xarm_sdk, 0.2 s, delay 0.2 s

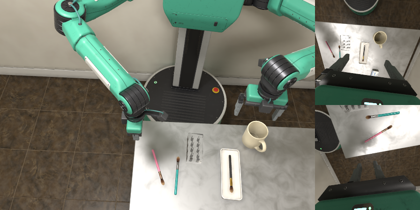R 678 -175 159, -1 0 -100, 100 9 0, 36. L 622 206 289, 0 0 -100, 0 100 0, 110. Camera 1158 -53 1092, -54 -6 -84, -14 99 2
right.set_servo_cartesian([678.5, -175.0, 159.3, -179.7, -0.2, 95.4])
right.set_gripper_position(278)
left.set_servo_cartesian([622.1, 205.5, 289.0, 179.9, -0.1, -180.0])
left.set_gripper_position(850)

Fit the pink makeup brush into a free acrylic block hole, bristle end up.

right.set_servo_cartesian([722.6, -118.5, 105.0, -180.1, 0.0, 58.1])
left.set_servo_cartesian([622.0, 205.6, 289.1, 180.0, -0.1, -180.0])
